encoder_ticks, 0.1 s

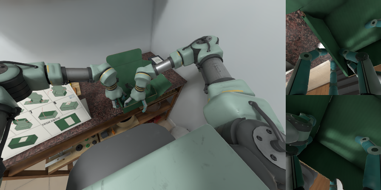R joints 94 38 -118 115 -110 60 -34, 430 -127 846, 0 25 -97, 5 -97 -25, 122, tips 0 -69 146, 60 36 147, -59 34 146. L joints 96 7 -112 92 -106 78 -26, 471 -30 880, 0 -4 -100, 5 -100 4, 35, tips 0 25 147, 22 -13 147, -22 -13 147. Torso joints 363. Base. Head -24 51. Camera 93 -32 1391, 57 -25 -78, -41 -91 0
3123,2486,700,3353,800,2728,1662,122,0,-69,146,60,36,147,-59,34,146,3144,2129,774,3099,836,2941,1751,35,0,25,147,22,-13,147,-22,-13,147,363,0,0,2048,1773,2633

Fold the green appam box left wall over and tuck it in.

3114,2487,701,3337,825,2727,1640,128,0,-71,146,62,43,145,-59,34,146,3114,2160,783,3119,815,2893,1770,35,0,26,147,22,-13,147,-22,-13,147,363,0,0,2048,1773,2633
